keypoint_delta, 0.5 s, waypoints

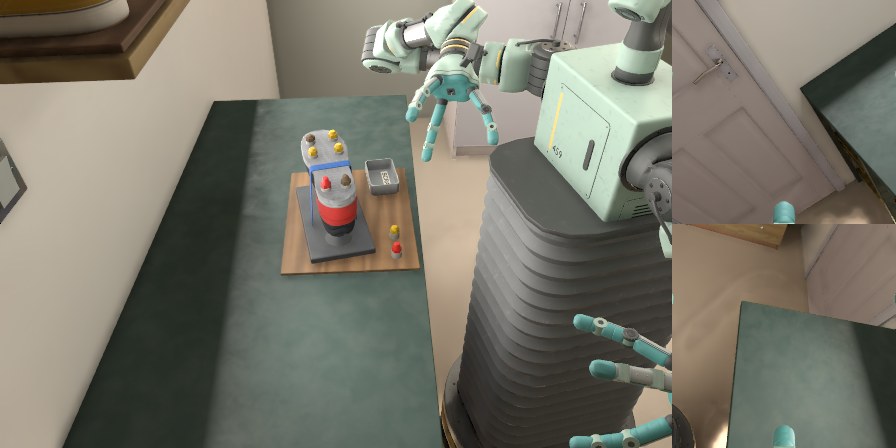R 153 513 812, -23 50 -84, -94 12 33, 142, tips 0 -82 147, 71 41 147, -71 41 147. L 254 557 359, -96 7 27, 27 2 96, 142, tips 0 82 147, 71 -41 147, -71 -41 147. Base. Camera 927, -4 65 76, 100 6 0

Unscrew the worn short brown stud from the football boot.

R468496513473531522536533519t500517499i482490499m518490499 L500500500 B500500500
